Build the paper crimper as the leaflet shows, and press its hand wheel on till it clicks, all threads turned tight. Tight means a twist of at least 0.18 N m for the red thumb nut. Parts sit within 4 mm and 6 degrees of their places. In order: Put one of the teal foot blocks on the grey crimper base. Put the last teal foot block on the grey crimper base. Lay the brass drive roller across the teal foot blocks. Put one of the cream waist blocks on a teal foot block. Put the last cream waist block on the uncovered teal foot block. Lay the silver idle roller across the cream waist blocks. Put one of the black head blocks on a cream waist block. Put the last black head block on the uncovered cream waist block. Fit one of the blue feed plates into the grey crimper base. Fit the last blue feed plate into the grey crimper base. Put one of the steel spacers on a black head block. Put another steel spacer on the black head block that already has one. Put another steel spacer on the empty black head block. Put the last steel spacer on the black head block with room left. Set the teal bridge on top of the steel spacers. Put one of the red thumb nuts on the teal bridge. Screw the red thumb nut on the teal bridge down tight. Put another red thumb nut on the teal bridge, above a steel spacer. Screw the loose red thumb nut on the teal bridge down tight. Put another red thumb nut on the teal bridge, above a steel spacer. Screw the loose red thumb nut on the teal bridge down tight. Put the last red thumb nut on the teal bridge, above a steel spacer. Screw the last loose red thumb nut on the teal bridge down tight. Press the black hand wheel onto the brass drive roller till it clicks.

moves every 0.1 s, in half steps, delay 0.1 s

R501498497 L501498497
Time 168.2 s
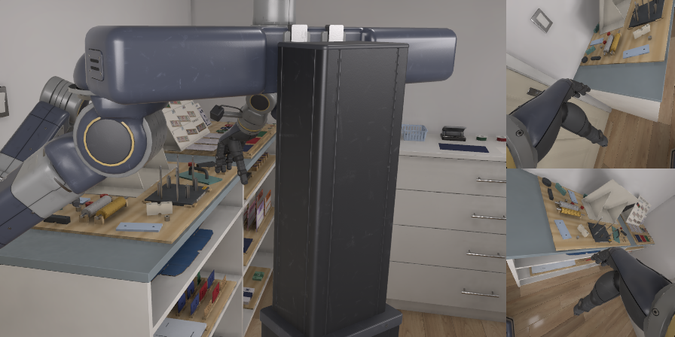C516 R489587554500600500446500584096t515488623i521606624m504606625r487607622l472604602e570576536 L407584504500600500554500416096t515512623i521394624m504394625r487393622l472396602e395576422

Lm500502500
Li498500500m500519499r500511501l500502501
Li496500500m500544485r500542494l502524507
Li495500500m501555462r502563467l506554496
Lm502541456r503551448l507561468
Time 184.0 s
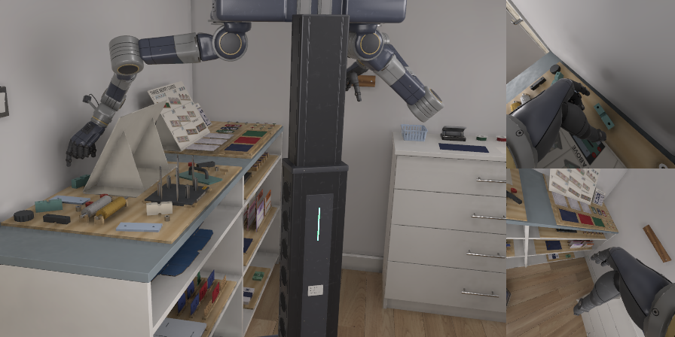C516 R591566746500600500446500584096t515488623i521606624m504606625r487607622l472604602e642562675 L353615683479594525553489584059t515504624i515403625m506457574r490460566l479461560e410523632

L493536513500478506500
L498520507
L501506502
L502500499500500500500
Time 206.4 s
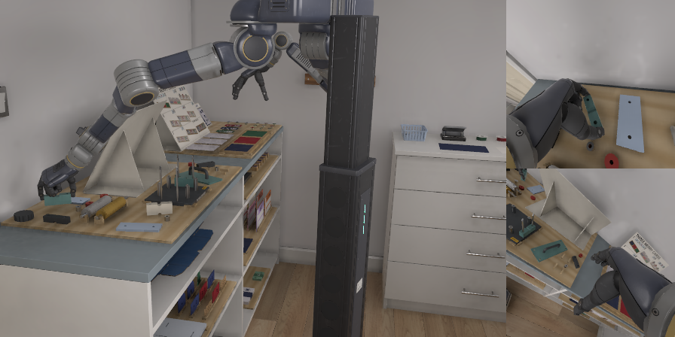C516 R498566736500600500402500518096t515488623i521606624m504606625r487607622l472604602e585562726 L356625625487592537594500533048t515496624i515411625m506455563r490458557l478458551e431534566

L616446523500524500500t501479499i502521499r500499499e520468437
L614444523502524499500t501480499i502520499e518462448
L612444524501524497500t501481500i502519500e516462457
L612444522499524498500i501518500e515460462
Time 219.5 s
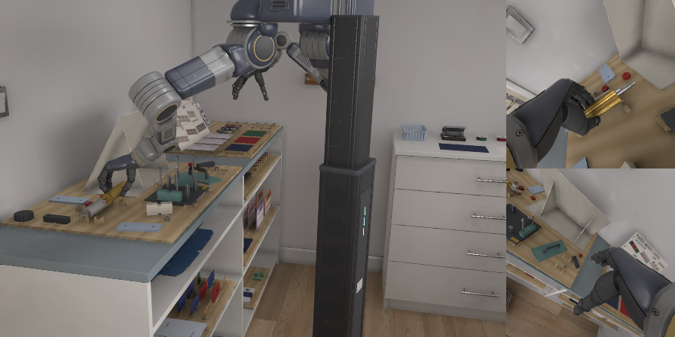C516 R498566736500600500402500518096t515488623i521606624m504606625r487607622l472604602e585562726 L401618620474596506594526479025t517474624i521433625m504434625r488435621l472436610e447540542

L561418561t499475492i500514496r500503499e470490532
L572434570t499476492i500513496m500506498r500502499e467510550
L578446576t499477493m500505498e467528569
L582452581i499512496e466538586
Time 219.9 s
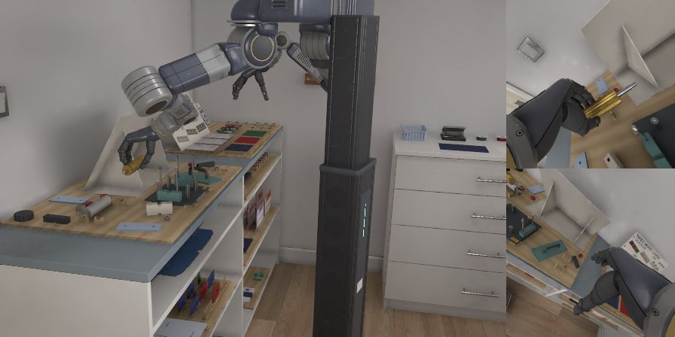C516 R498566736500600500402500518096t515488623i521606624m504606625r487607622l472604602e585562726 L414601634474597506594526479026t516474624i521434625m504434625r487434621l472436610e441537548

L584454581e471542603
L581458578t500475492i499513496m500506498e480542611
L577466572500502500500t501473491i500514496e489536612
L562490558t501471490i500515496m500507498e499532592
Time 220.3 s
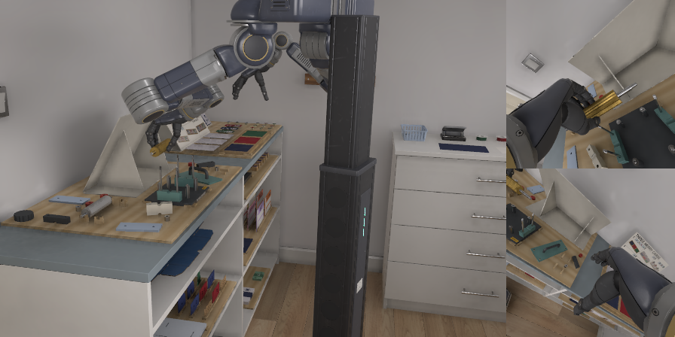C516 R499566736500600500402500518096t515488623i521606624m504606625r487607622l472604602e585562726 L430593649474596506594526479026t515475624i520434625m504434625r488434621l472436610e435546570

L542518539t501470489e509528562
L523546520t501471490i499516495e511524530
L510570505t500472490e513522507
L504582499t500474491i500515495e516522497
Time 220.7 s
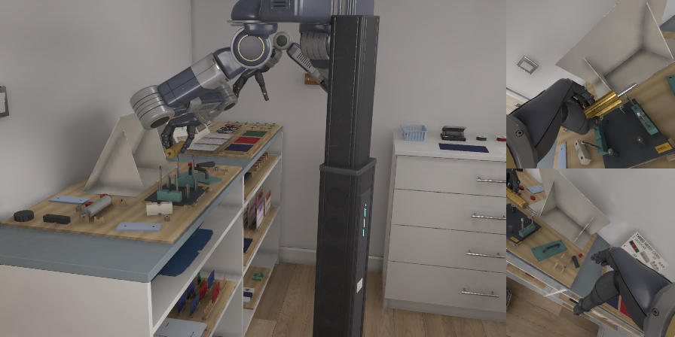C516 R499566737500600500402500518096t515488623i521606624m504606625r487607622l472604602e585562726 L440596659474597505594526478026t516474624i521433625m504433625r487434621l472436610e436553584

L501582496t500475492i500514496m501507498e516522497
L501572497t500476492m501506498e514520498
L501558497i500513496e513518500
L501540497t500477493e509512501
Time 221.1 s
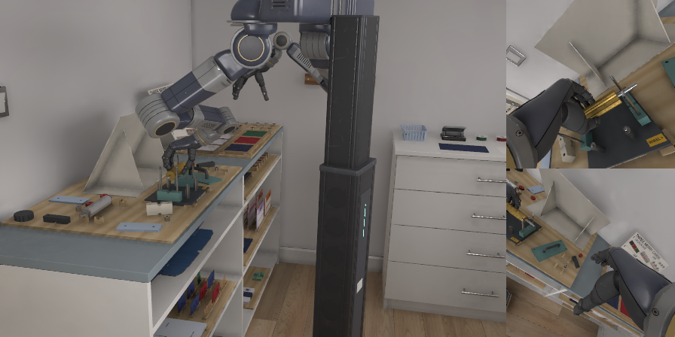C516 R499566736500600500402500518096t515488623i521606624m504606625r487607622l472604602e585562726 L440616659474597506594526478026t515474624i521434625m504433625r487434621l472436610e440558584

L501522497e505506503
L501508497i499512496e503502501
Lt500477493e501500502
hold
